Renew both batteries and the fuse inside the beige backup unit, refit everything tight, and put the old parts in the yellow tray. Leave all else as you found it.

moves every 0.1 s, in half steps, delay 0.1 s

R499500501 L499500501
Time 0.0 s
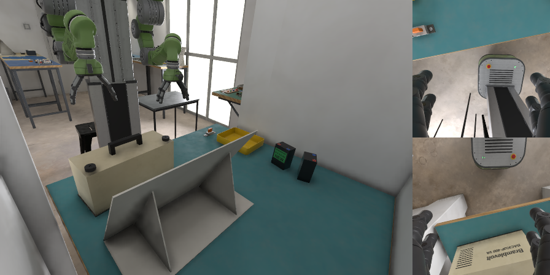C527 R392561444500600500583500556126t518426647i518574647m482574647r482426647e343526497 L462572499500600500417500444126t518574647i518426647m482426647r482574647e419530560

R499494501 L499494501
R499478501e500480500 L499480501e500480500
R500462500e500464500 L500462500e500464500
R500454500e500456500 L500454500e500456500
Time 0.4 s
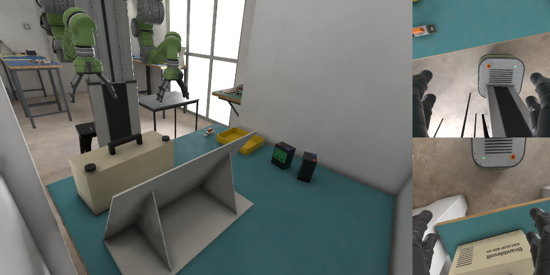C527 R391558444500600500583500556126t518426647i518574647m482574647r482426647e343525497 L462570499500600500417500444126t518574647i518426647m482426647r482574647e419528560

R499458501e500458500 L499458501e500458500
R499470501e499470501 L499470501e499468501
hold
hold
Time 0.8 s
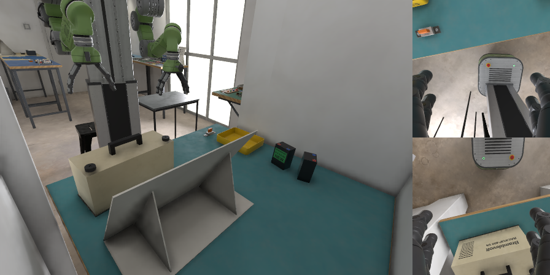C527 R391551444500600500583500556126t518426647i518574647m482574647r482426647e343516497 L462562499500600500417500444126t518574647i518426647m482426647r482574647e419520560

hold
hold
R500504492500514500500t500501500i500499500m500499500r500501500 L497502486500506500500t500499500i500501500m500501500r500499500
R501510476500532500500t500507500i500494500m500494500r500506500 L495506465500514500500t500493500i500507500m500507500r500493500
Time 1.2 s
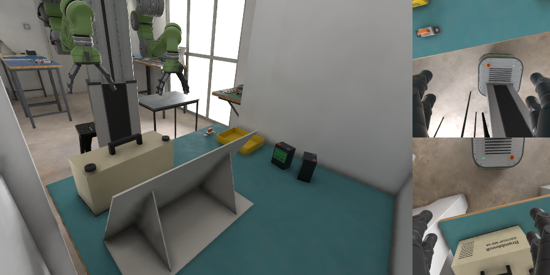C527 R392551444500600500584500555126t518426647i518574647m482574647r482426647e343516497 L462562499500600500417500445126t518574647i518426647m482426647r482574647e419520560

R503522453500560500500t500512500i500488500m500488500r500512500 L489514430500526500500t500488500i500512500m500512500r500488500
R503532435500586500500t500511500i500489500m500489500r500511500 L485520401500538500500t500489500i500511500m500511500r500489500
R504540419500602500500t500509499i500489499m500489499r500510499e534526452 L482524379500546500500t500491500i500511500m500511500r500489500e524504457
R505542412500610500500t500506500i500489500m500489500r500511500 L480526369497548500500t500494500i500511500m500511500r500489500
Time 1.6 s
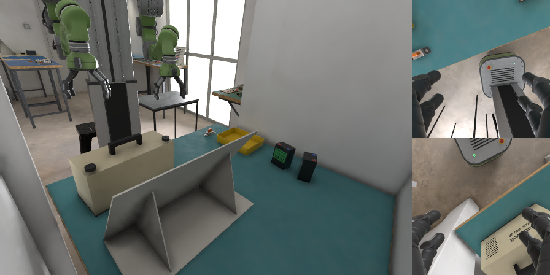C527 R392556433500600501600500509107t518438647i518561647m482561647r482439647e347521491 L460566483500600501407501464107t518562647i518438647m482438647r482562647e425521551

R504542411497614500500t500505500i500489500m500489500r500511500e529512445 L478526365499550501500t500495500i500511500m500511500r500489500
R503542412497616500500t500505500i500490500m500490500r500511500 L478526365497552500500t500495500i500511500m500511500r500489500
R503540415496616499500t500507500i500496500m500496500r500504500e525516441 L480524375494548500500t500493500i500504500m500504500r500496500
R503540418496614499500t500508500i500496500m500496500r500504500 L481522389496542502500t500492500i500504500m500504500r500496500
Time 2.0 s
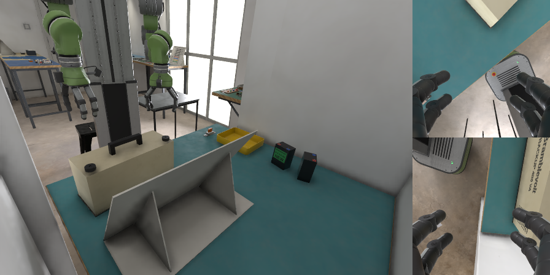C527 R393566414499600501575501433087t518446647i518549647m482549647r482451647e354524479 L456572455500600502400500499087t518555647i518451647m482451647r482549647e433519530

R503538421497608500500t500501500i500494500m500494500r500506500 L486514418497532500500t500499500
R503532426497598500500t500513500i500474497m500474497r500526497 L491506448496522499500t500494500i500518498m500518498r500482498
R502524448496574499500t500501500i500499500m500499500r500501500 L495504479t500501500i500501500m500501500r500499500
R502514469496548499500t500502500r500494500 Lt500497500i500502500m500502500r500498500
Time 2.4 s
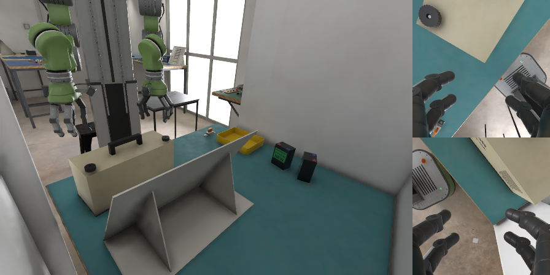C527 R394574398499600502510502401063t518456647i518535646m482535646r482465646e360528465 L453575439500600501402500520072t518548647i518460646m482460646r482540646e435518514

R500504489496524499500 L500498506i500492500m500492500r500508500
Ri500506500m500506500 Lt500498500i500496500m500496500r500504500
R500498503
hold
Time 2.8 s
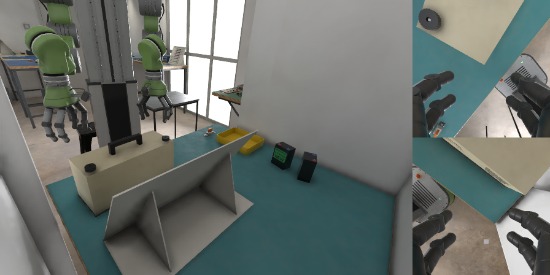C527 R394575395500600500494500400075t518454647i518545647m482545647r482454647e360530462 L453575439500600500402500520076t518547647i518455647m482455647r482545647e435518514

B501499501
B506494506
B515484516
B526473528
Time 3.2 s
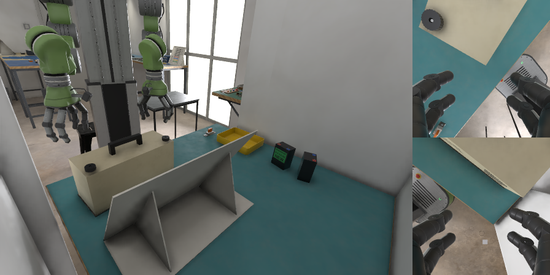C527 R396575394500600499496499400076t518454647i518546647m482546647r482454647e361530461 L454575438500600500402500519076t518547647i518455647m482455647r482545647e435518513

B535464538
B541459543
B542458545
B540460543
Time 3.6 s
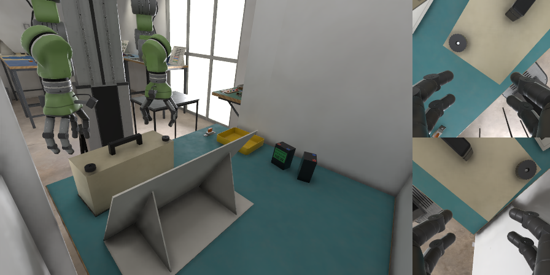C527 R407575376500600500507500400076t518454647i518546647m482546647r482454647e365530441 L460575426501600500400501508076t518547647i518455647m482455647r482545647e433518500

B534466537
L501496514498500501500 B525475527
B514486515
hold
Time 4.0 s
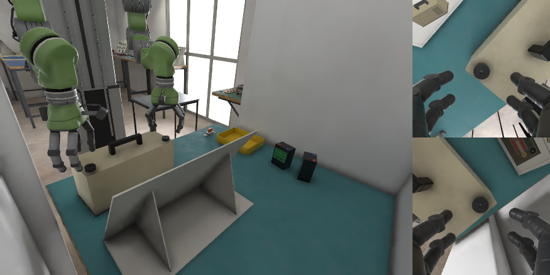C527 R420576361500600500516500401076t518454647i518546647m482546647r482454647e372530422 L468576416500600501400500498076t518547647i518455647m482455647r482545647e433519488

R497494509500500500500
hold
hold
hold
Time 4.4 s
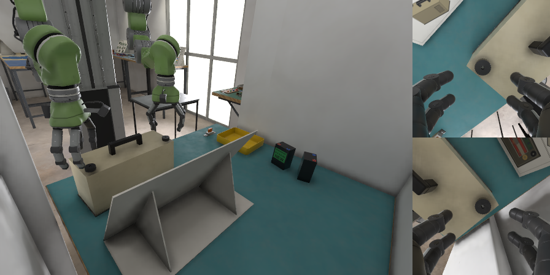C527 R420574362500600500517500401076t518454647i518546647m482546647r482454647e372530420 L468575418500600500400500498076t518547647i518455647m482455647r482545647e434519487

hold
hold
hold
hold
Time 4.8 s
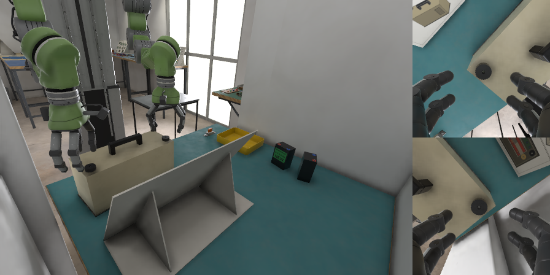C527 R421575361500600501517501401076t518454647i518546647m482546647r482454647e373530419 L468575416500600500400500498076t518547647i518455647m482455647r482545647e434518486

R499504506t500503500i500497500m500497500r500503500 L497504507500502500500t500498500i500503500m500503500r500497500
R499512506t500508500i500492500m500492500r500508500 L499514506500504500500t500492500i500508500m500508500r500492500
R499518503500502500500t500512500i500488500m500488500r500512500 L499520503500506500500t500489500i500512500m500512500r500488500
R499520503t500512500i500488500m500488500r500512500 L499520503500506500500t500489500i500512500m500512500r500488500
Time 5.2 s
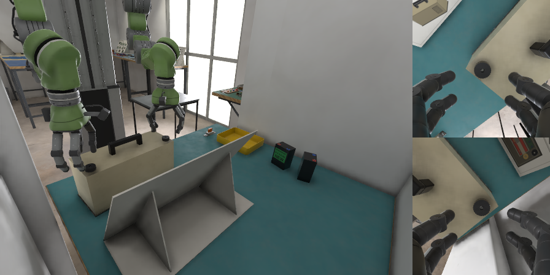C527 R420577362500600500516500401066t518459647i518541647m482541647r482459647e372531420 L468577417500600500400500500067t518542647i518459647m482459647r482541647e434519486

R499520503500502500500t500512500i500488500m500488500r500512500 L499520503499506498500t500488500i500512500m500512500r500488500
R499518506t500512500i500488500m500488500r500512500 L499520506497506499500t500487500i500512500m500512500r500488500
R497518507497502499500t500513500i500488500m500488500r500512500 L497518507498506501500t500487500i500512500m500512500r500488500
R497516507t500512500i500487500m500487500r500512500 L497516507500506500500t500487500i500512500m500512500r500488500
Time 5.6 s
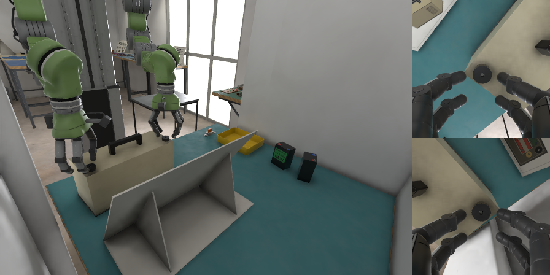C527 R420581362500600500515500401036t518475647i518527647m482527647r482473647e372532420 L468582418500600500400500504037t518526647i518473647m482473647r482527647e433521487

Rt500506500i500494500m500494500r500507500 Lt500494498i500508498m500508498r500492498
Rt500504500i500500499m500494500r500505500 Lt500483493i500524490m500524490r500476490
Rt500508497i500488496m500491497r500509497 Lt500471484i500540476m500538477r500462477
Rt500521491i500470487m500473487r500526488 Lt500465478i500548466m500541470r500459470
